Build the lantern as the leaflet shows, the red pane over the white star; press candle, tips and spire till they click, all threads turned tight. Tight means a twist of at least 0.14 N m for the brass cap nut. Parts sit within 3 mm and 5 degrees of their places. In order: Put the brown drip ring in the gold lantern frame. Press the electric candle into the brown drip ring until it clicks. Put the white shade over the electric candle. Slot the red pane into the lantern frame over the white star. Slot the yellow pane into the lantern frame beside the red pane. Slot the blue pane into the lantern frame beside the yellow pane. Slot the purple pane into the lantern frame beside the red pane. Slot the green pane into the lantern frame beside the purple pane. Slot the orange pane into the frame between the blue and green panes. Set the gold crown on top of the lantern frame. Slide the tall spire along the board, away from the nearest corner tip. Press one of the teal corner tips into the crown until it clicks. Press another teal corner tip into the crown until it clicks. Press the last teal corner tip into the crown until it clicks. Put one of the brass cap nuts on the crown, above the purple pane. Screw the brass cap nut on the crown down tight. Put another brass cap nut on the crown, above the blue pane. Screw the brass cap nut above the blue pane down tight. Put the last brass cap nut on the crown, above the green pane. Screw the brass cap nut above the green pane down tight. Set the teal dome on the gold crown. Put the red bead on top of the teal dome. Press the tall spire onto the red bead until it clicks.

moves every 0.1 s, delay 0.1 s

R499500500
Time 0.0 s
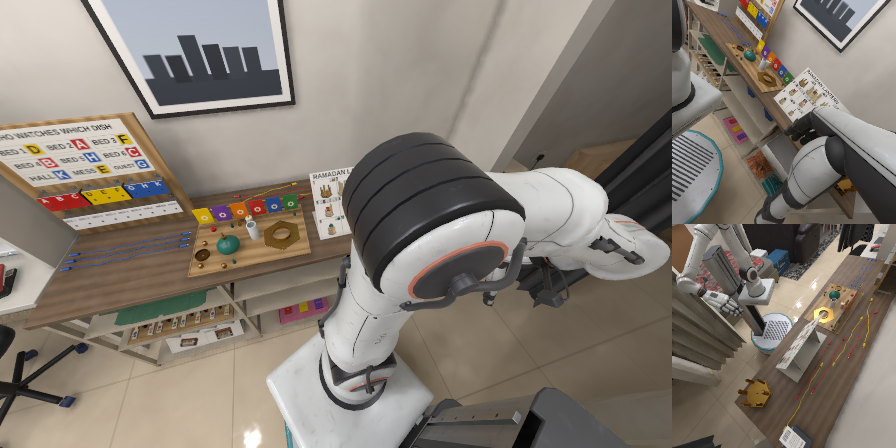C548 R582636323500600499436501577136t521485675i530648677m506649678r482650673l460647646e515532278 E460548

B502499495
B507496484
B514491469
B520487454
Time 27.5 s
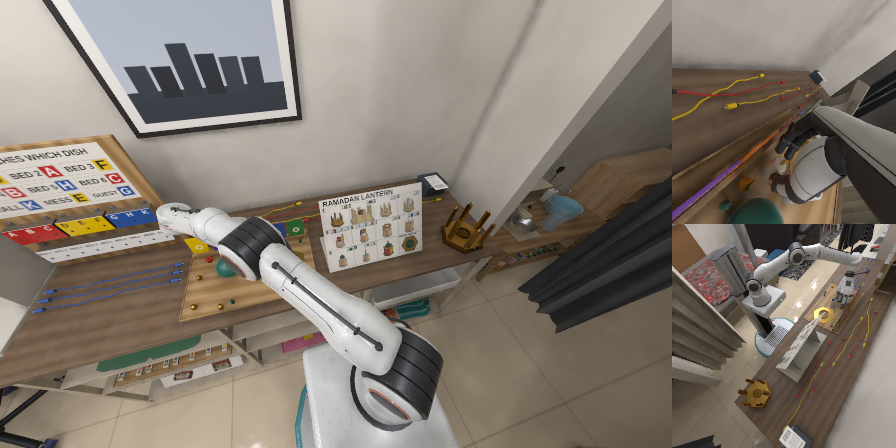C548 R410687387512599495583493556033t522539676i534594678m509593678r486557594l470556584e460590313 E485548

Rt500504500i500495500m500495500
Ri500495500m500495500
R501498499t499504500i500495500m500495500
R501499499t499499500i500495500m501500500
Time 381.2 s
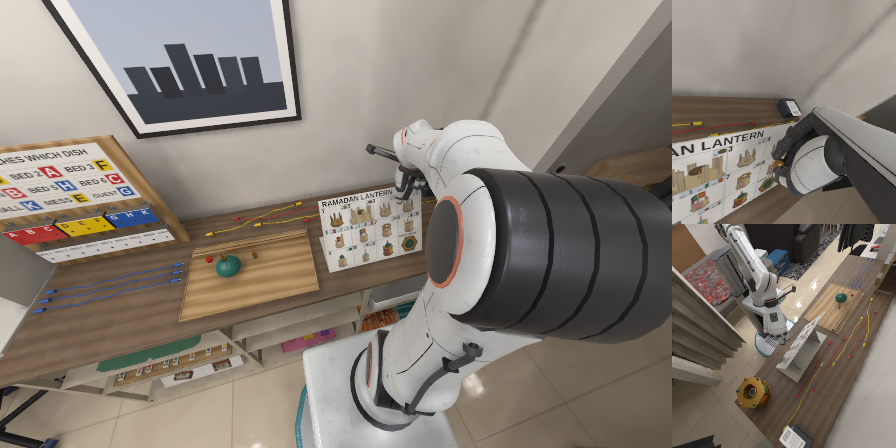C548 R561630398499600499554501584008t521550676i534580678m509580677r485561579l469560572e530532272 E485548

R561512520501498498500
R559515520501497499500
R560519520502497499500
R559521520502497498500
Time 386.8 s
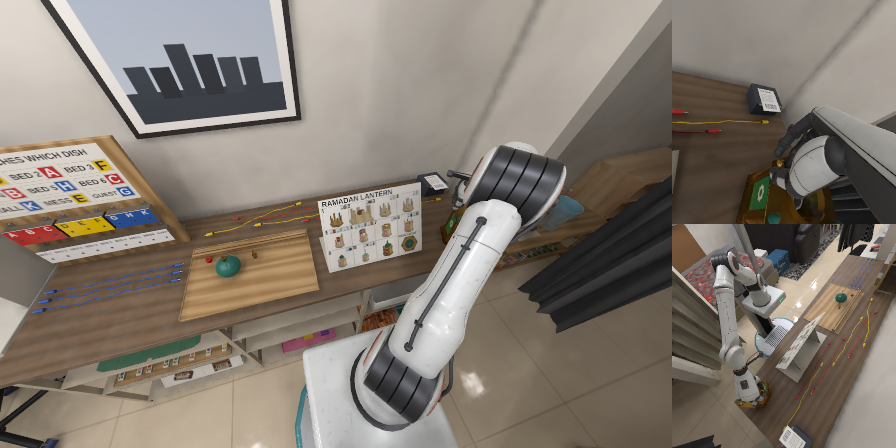C548 R629662423500600501543499590015t523546676i536585678m504581677r486559588l469559579e564554315 E485548

Rt491505500i503490500m508504500
Rt500511499i497492499m504496499
Rt506516497i493491498m500489497
Rt508518496i493492497m499489497
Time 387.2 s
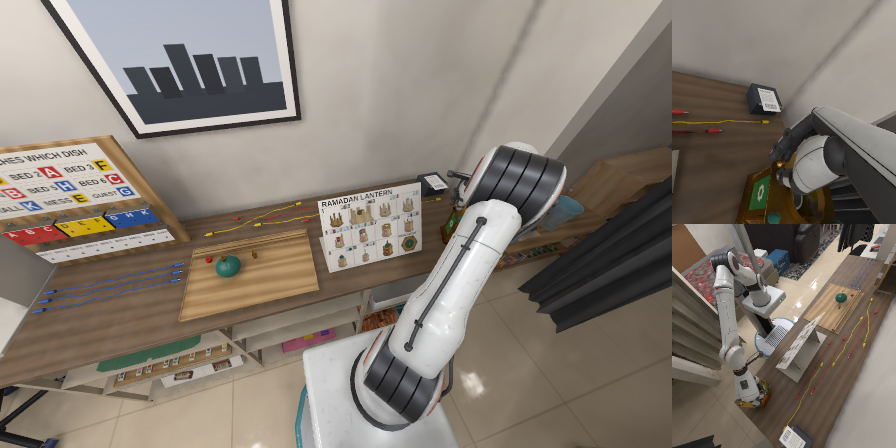C548 R629663422500600501543499590006t512552676i539572678m514586677r486559588l469559579e564554315 E485548

Rt511514497i496497499m497488496
Rt511514496i497497498
Rt511515495i496497497m496488495
Rt511516495i495496497m496488496
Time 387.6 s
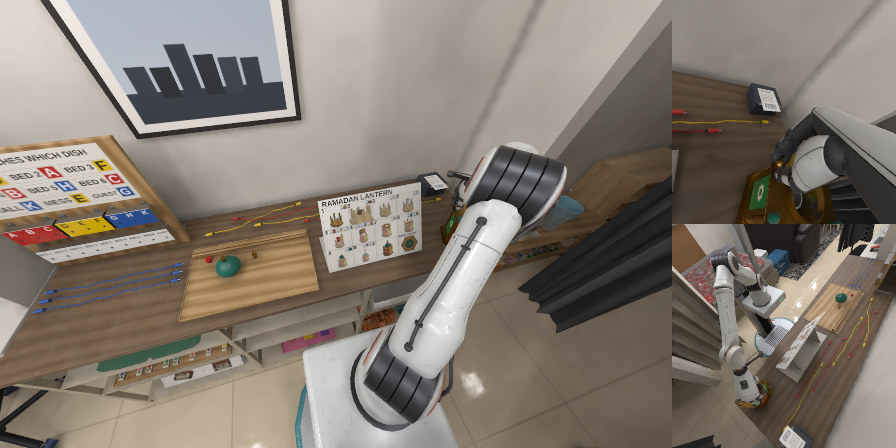C548 R629663422500600501543499590007t515551677i537575679m514584677r486559588l469559579e564554315 E485548

Rt510516494i494496497m495487496
Rt510517494i494495497m495487497
Rt509518494m496487497
Rt508519494i496492496m498488496
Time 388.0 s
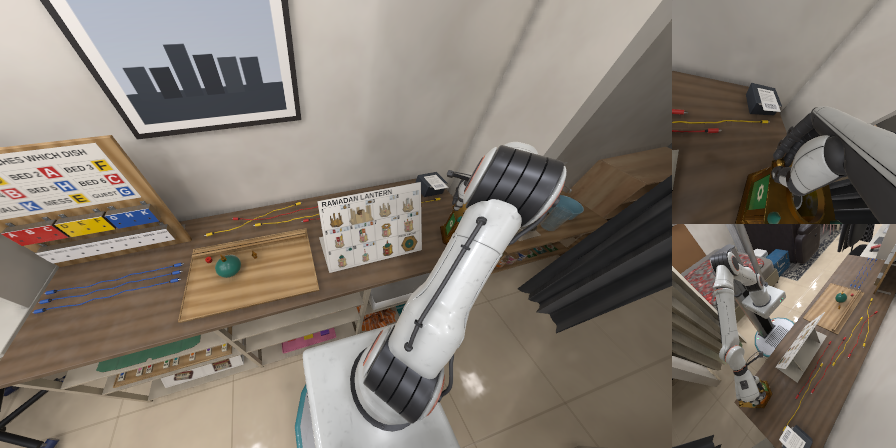C548 R629663422500600501543499590009t522550677i531582679m508578677r486559588l469559579e564554315 E485548

Ri496491496m499490496
Rt504500499i499502499m497500500
Rt502497500i502504500m495503501
Rt500496500i504502500m496504501
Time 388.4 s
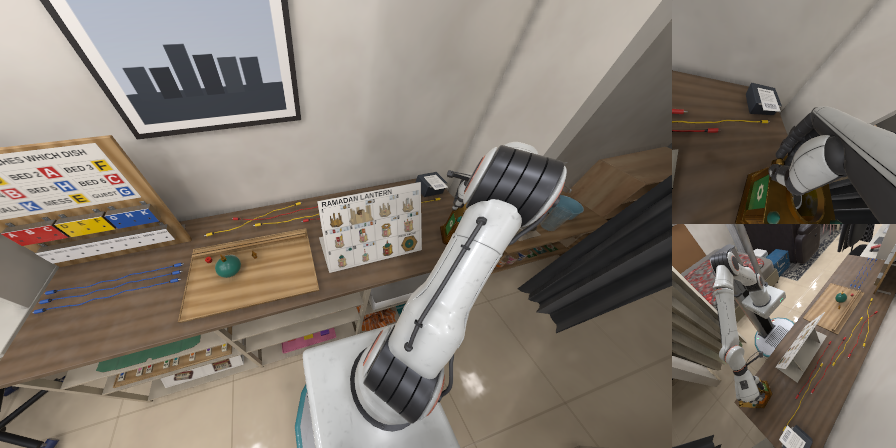C548 R629663422500600501543499590009t528550676i528586678m504574677r486559588l469559579e564554315 E485548

Rt495497500i507498500m500507501
Rt488498500i509493500m506510500
Rt484501500i509489500m510511500
Rt488503500i504490500m510506500
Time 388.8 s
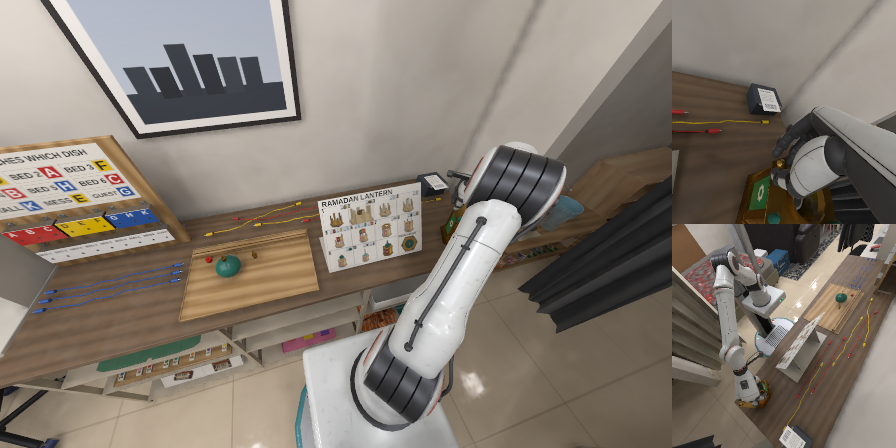C548 R629662423500600501543499590016t519546677i539582679m506584677r486559588l469559579e564554315 E485548

Rt496508499i499491499m506499499
Rt504514497i494491497m502491497
Rt508518496i493491497m499488497
Rt511514497i495497499m498488496
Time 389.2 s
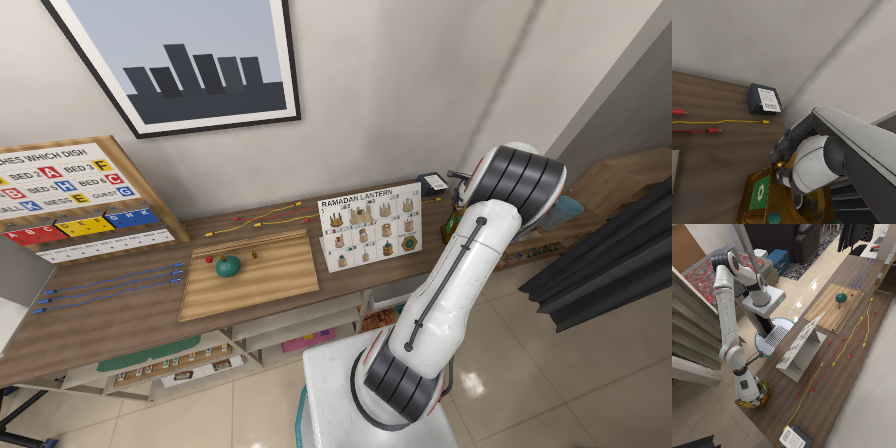C548 R629663422500600501543499590005t512552676i538572678m515585677r486559588l469559579e564554315 E485548

Rm497488496
Rt511515496i496497498m496488496
Rt510516495m495488496
Rt510517494i495496497m495488496
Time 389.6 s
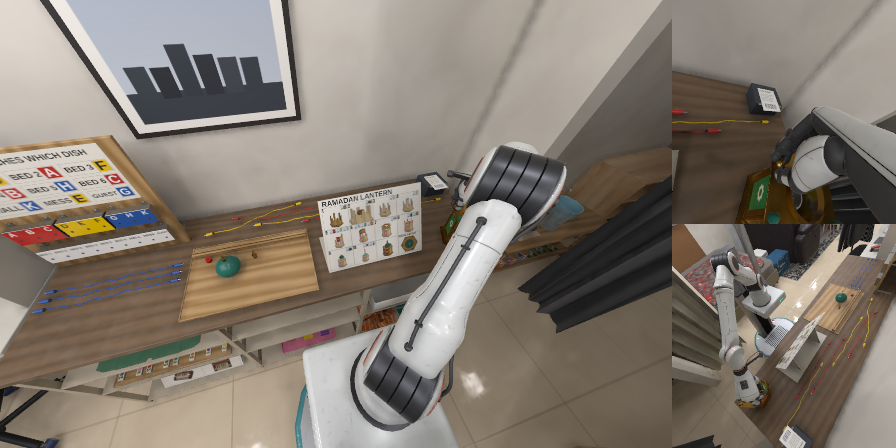C548 R629663423500600501543499590007t516551677i536576679m513583677r486559588l469559579e564554315 E485548

Rt510517494i494495496m496487496
Rt509518494i494495496m497487496
Ri495493496m497488497
Rt505519494m498489497
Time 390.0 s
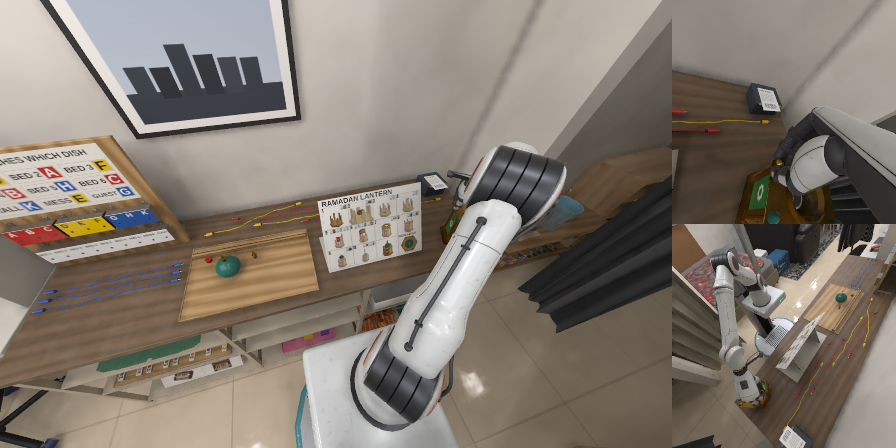C548 R629663422500600501543499590008t524550677i531582678m508577677r486559588l469559579e564554315 E485548

Rt503501499i499502499m497498500
Rt503498500i501504500m496501500
Rt502497499i502504500m496502500
Rt498497500i505501500m498505500
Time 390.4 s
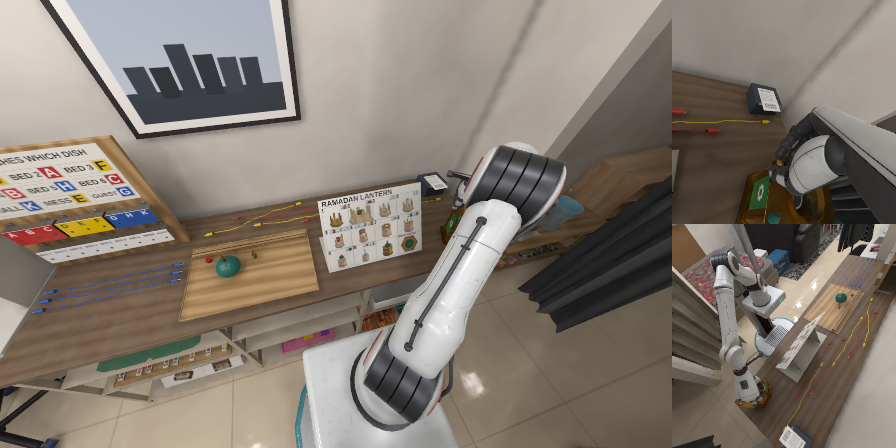C548 R629663423500600501543499590011t528549677i530586678m503576677r486559588l469559579e564554315 E485548

Rt491497500i508495500m504509500
Rt485499500i509490500m509511500
Rt485502500i506488500m511509500
Rt492506499i502491499m507502499
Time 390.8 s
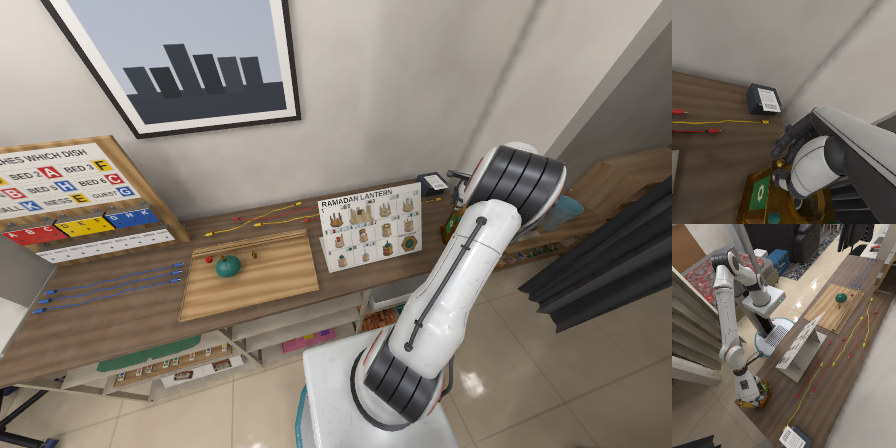C548 R629662423500600501543499590015t516546676i540580678m509586677r486559588l469559579e564554315 E485548

Rt501512498i496492498m503494498
Rt507517496i493492497m500488497
Rt511515497i495496499m498487496
Rt511514497
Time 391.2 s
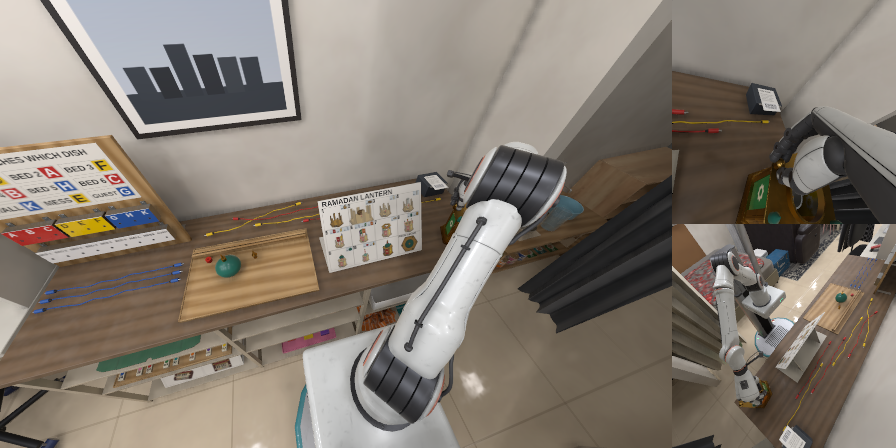C548 R629663423500600501543499590005t512552676i538573678m515585677r486559588l469559579e564554315 E485548

Ri496496498
Rt510515495i496496497m496488496
Rt511516495i495496497m495488497
Rt511517494i494496497m495488497
